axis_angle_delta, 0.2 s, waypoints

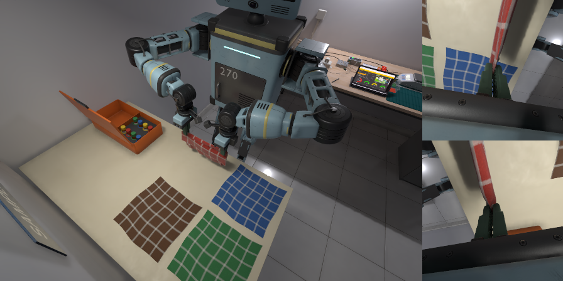R 367 -98 176, 0 -1 -100, 100 0 0, 4. L 368 108 177, 1 -1 -100, -100 0 -1, 4. Base. Camera 860 317 831, -58 -33 -74, -54 84 6

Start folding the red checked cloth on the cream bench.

right position: 0.0 0.0 -0.1; rotation: -0.99 0.09 -0.10 0.2; gripper: 0.1
left position: 0.0 0.1 -0.1; rotation: 0.97 0.25 0.05 0.1; gripper: 0.6
base: 0.0 0.0 0.0
